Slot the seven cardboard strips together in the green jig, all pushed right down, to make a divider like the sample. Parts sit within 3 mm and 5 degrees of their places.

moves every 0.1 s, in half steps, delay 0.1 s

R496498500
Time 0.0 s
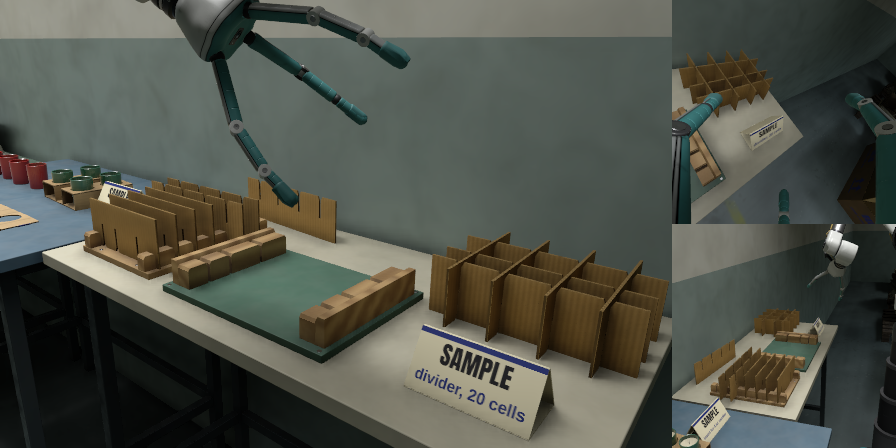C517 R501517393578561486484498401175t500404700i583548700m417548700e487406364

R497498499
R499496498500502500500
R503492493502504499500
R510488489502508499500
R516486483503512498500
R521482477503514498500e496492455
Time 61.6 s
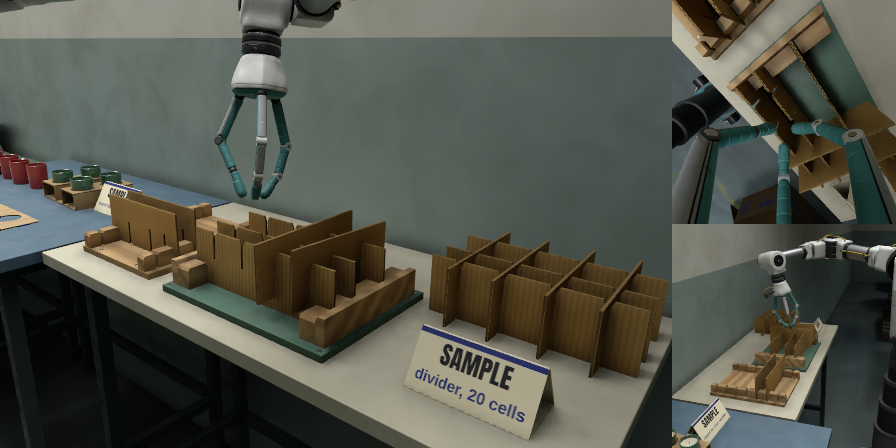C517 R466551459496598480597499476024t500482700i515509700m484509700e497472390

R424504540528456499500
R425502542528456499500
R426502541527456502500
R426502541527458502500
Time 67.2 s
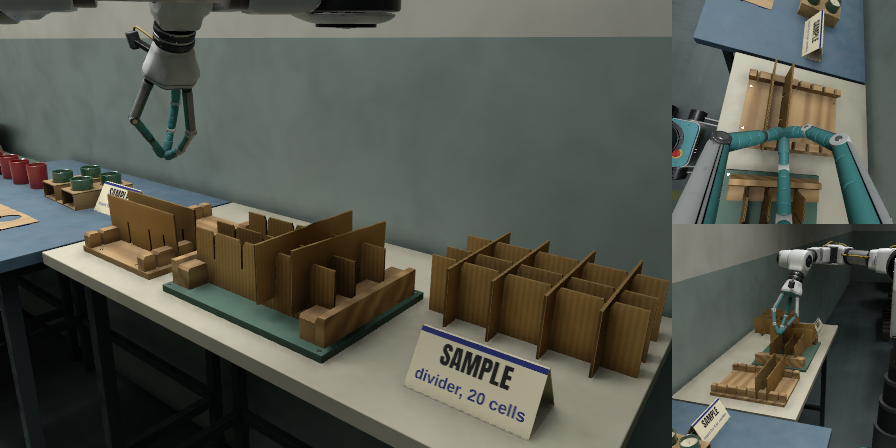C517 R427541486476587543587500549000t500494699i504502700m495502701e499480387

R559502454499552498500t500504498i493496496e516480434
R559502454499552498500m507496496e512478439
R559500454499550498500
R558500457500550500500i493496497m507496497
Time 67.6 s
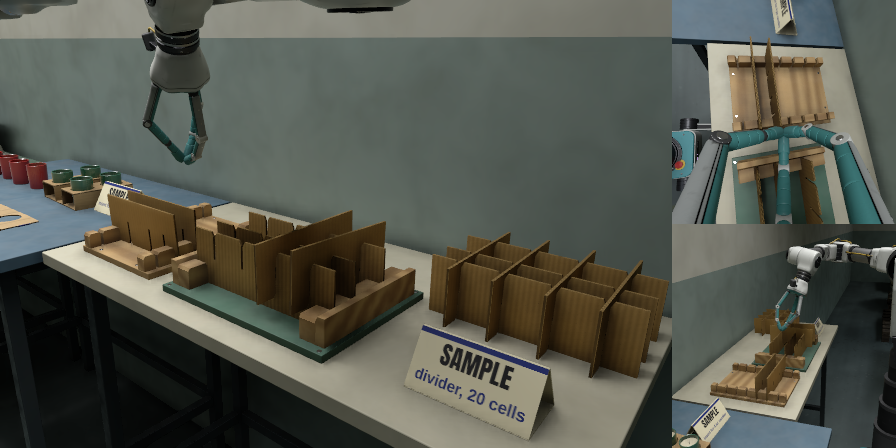C517 R436542480487587548596500527000t500494699i505502700m496502700e501477377

R560500456498552501500
R560500456500552500500
R560500456500552500500
R558500457499552498500
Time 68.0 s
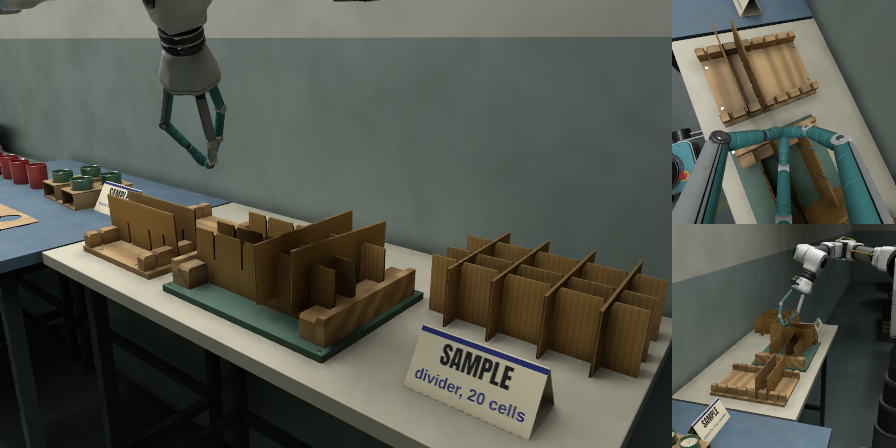C517 R448542473501587549600500497000t500494699i505502700m495502700e502475370

R558502457499550498500m507496497
R559502459499552498500
R558502457500550500500e499492463
R558500457500552500500
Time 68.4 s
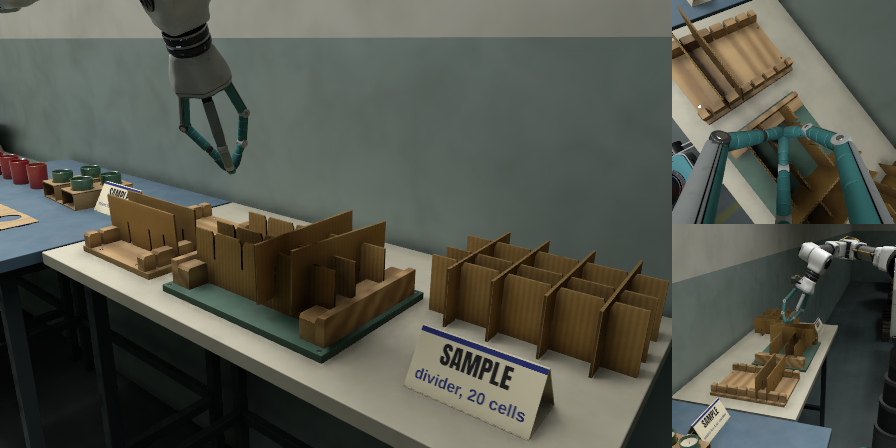C517 R458543466515587547595500470000t500494699i505502700m495502700e503475364

R557500460500550500500
R554500462499548498500
R547500469499540498500
R536498475499532498500
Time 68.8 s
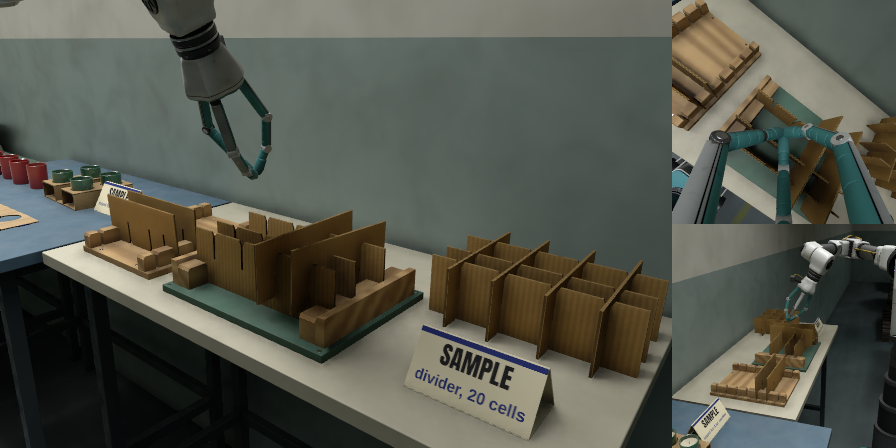C517 R468543459526587542584500446000t500494699i505502700m495502700e503474360

R523498484500522500500i494496497m506496497
hold
hold
hold
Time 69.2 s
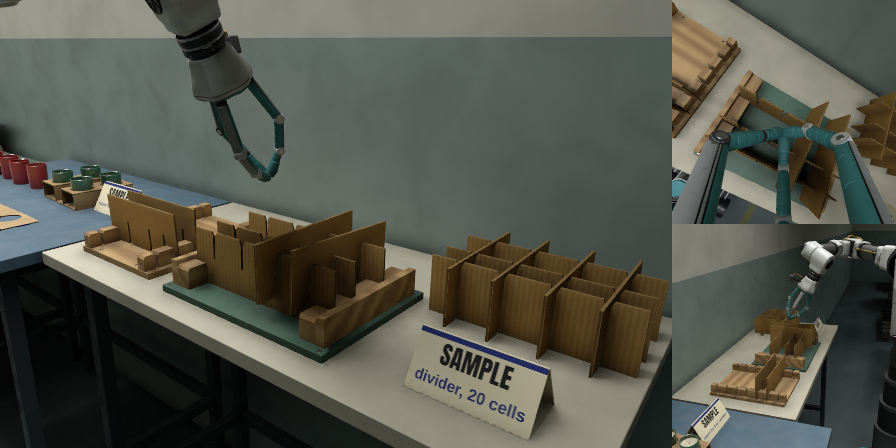C517 R472543456531587538578500437000t500493699i505502700m495502700e503474358

hold
R496498500
R489496505499494498500t500502499i496497498m504497498
R480494510500486500500t500496500i503502499m497502499
R465496519500474500500t500490500i511506500m489506500
R453500527500464500500t500489500i512507500m488507500
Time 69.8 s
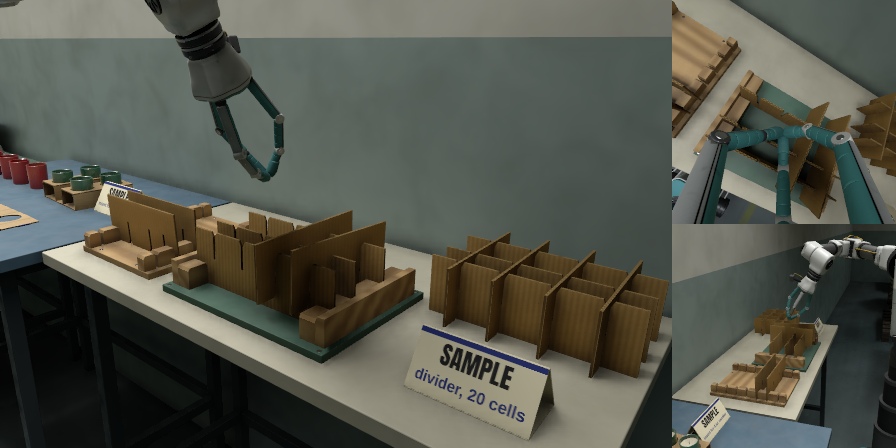C517 R472543457530587538579500438000t500492699i506502699m495502700e503474359

R443506533500456500500
R437510539500452500500
R434512541500450500500i500501500e502510518
R434512541500448500500m501500500e499510522
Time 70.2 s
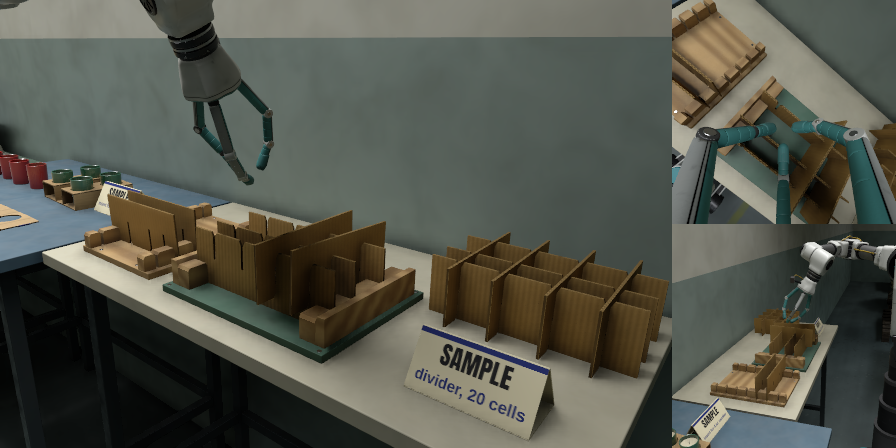C517 R464544462522587544590500456025t500481699i517509699m483509700e503475361

R432512542500448500500m501500500e500508523
R435510543500448500500i499500500
R433512544500448500500
R432514542500448500500
